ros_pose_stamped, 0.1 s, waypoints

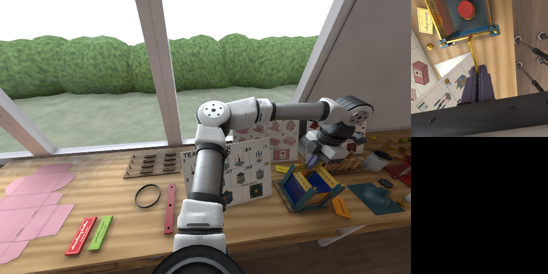R 534 -431 275, 0 0 -100, -100 0 0, 2. Base. Head -7 39. Camera 255 -11 674, 77 -9 -63, -12 -99 0
pose: {position: {x: 0.5343, y: -0.4313, z: 0.2746}, orientation: {x: -0.708, y: 0.706, z: 0.002, w: 0.001}}
gripper: {position: 0.0018}
base: {forward: 0.0000, left: 0.0000, turn_left: 0.000}
head: {pan: -0.122, tilt: 0.679}

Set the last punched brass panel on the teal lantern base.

pose: {position: {x: 0.5038, y: -0.5004, z: 0.2520}, orientation: {x: -0.705, y: 0.710, z: -0.001, w: -0.001}}
gripper: {position: 0.0000}
base: {forward: 0.0007, left: 0.0006, turn_left: 0.000}
head: {pan: -0.124, tilt: 0.679}
